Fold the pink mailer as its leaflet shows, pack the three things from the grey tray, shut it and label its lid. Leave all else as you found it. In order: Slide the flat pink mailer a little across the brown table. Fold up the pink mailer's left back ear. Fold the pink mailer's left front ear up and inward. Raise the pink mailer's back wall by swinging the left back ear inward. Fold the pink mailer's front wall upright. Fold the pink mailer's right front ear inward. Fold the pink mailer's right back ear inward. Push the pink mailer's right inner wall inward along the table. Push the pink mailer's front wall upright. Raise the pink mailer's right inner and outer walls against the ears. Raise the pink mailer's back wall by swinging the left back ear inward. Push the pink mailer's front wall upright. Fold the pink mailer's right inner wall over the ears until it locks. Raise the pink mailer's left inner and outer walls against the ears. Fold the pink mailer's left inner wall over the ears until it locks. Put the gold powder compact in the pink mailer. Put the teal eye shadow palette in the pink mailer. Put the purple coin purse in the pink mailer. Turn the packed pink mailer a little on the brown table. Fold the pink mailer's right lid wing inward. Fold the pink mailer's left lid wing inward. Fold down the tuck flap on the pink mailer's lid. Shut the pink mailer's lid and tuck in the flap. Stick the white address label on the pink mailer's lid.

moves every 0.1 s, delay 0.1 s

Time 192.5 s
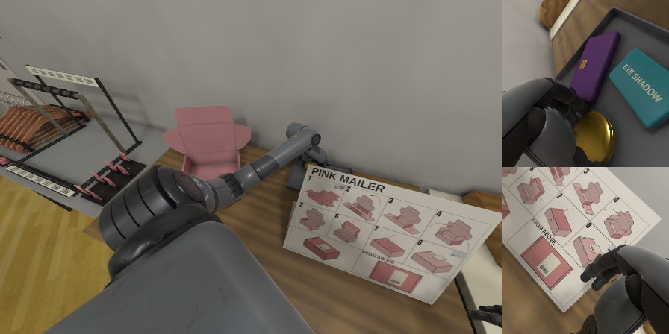C548 R619618239501598518507482598073t517502623i528592625m506591625r483591621e561610150 L573645382507597522404501527061t516491624i527413625m506413624r484419621e482609323 E549548

L498488500
L495474499500499501500
L484467496500498500500e489503499
L469471491500496500500
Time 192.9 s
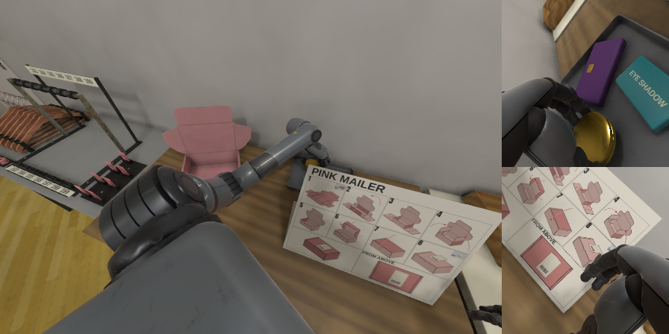C548 R619618239501598517507483598073t517502623i528592625m506591625r483591621e561610150 L571638381506597522403500526061t516491624i527413625m506414624r484420621e480608323 E549548

L457476489500495500500
L451480488500494500500
L449483487500493500500
L449484488499493501500
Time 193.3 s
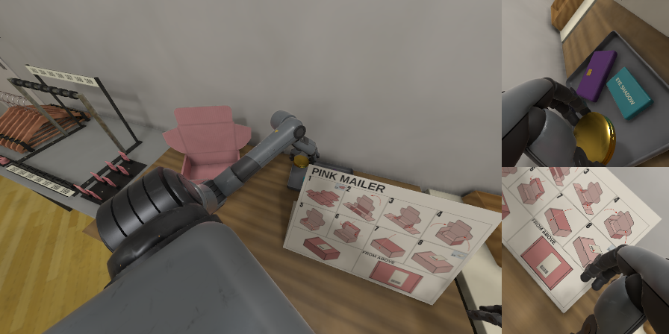C548 R619617239501598517507482598073t517502623i528592625m506591625r483591621e561610150 L552628376505597523402501518061t516491624i527413625m506414624r484420621e468612319 E549548

L448486489499493501500e468507480
L447488491499492500500
L447491492499492500500
L446493494500492501500
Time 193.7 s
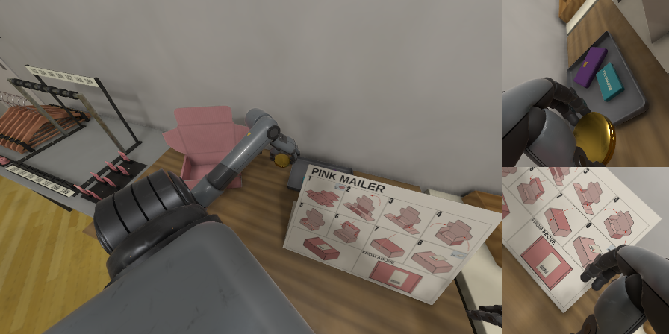C548 R619618239501598517507482598073t517502623i528592625m506591625r483591621e561610150 L530623372502597523400501507061t516491624i527413625m506414624r484420621e453616310 E549548

L446496495500491501500
L445498496499490500500e475502471
L445499497499491500500e478502470
L445500497500491501500e480500471
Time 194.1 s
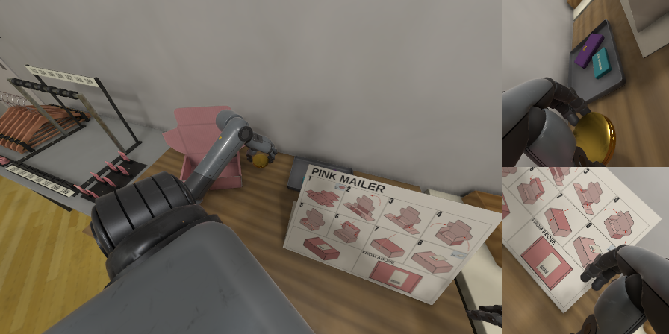C548 R619618239501598518507482598073t517502623i528592625m506591625r483591621e561610150 L507621370499597523400501493061t516491624i527413625m506414624r484420621e441617298 E549548

L446500497500490501500
L445500498500490500500
L446500498500491500500t503484499i499510500
L449503498499491500500
